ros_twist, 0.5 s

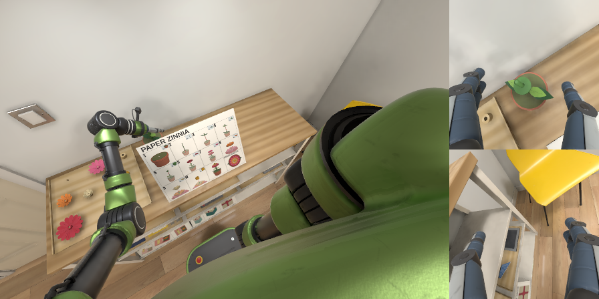R 201 -598 800, 37 -68 -63, -92 -20 -33, 126, tips 0 -75 146, 12 74 147, -12 74 147. L 736 43 1015, 62 -22 -75, -57 -79 -23, 126, tips 0 73 146, 12 -72 147, -12 -72 147. Base. Camera 93 -34 1659, 46 -25 -85, -48 -88 0

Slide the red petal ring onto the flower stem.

right_twist: {linear: {x: 0.000, y: 0.000, z: 0.000}, angular: {x: 0.00, y: 0.00, z: 0.00}}
right_gripper: {position: 0.126}
right_thumb: {thumb_x: 0.000, thumb_y: 0.000, thumb_z: 0.000}
right_index: {index_x: 0.000, index_y: 0.000, index_z: 0.000}
right_middle: {middle_x: 0.000, middle_y: 0.000, middle_z: 0.000}
left_twist: {linear: {x: -0.026, y: 0.047, z: 0.126}, angular: {x: -0.08, y: 0.00, z: 0.14}}
left_gripper: {position: 0.084}
left_thumb: {thumb_x: 0.000, thumb_y: -0.035, thumb_z: -0.001}
left_index: {index_x: 0.000, index_y: 0.029, index_z: -0.002}
left_middle: {middle_x: 0.000, middle_y: 0.034, middle_z: -0.001}
cmd_vel: {linear: {x: 0.000, y: 0.000}, angular: {z: 0.000}}
